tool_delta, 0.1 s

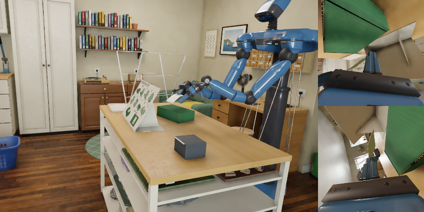R 167 303 1765, -35 18 -92, 16 98 13, 0. L 170 329 1656, -74 67 4, -32 -30 -90, 0. Base. Camera 1309, 1 22 98, 100 -5 0

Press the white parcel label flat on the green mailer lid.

R500500500500500500499 L500500500 B500500500
